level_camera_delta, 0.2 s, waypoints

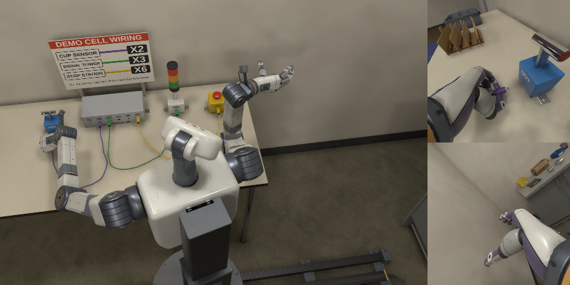R 244 1147 1172, 30 14 94, 96 -4 -29, 96, tips 15 -12 123, 21 106 124, 4 106 125, -13 107 122, -28 104 102. L -718 1618 1144, -6 91 41, 99 0 16, 2, tips 18 -34 106, 19 -58 108, 6 -44 68, -9 -40 61, -21 -40 54. Base. Camera 1647, 1 81 58, 100 -1 0

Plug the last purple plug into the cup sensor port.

R500500499500500500500 L494499515500498501498t501487493i502514492m500500498r499500497l500499498 B500500500
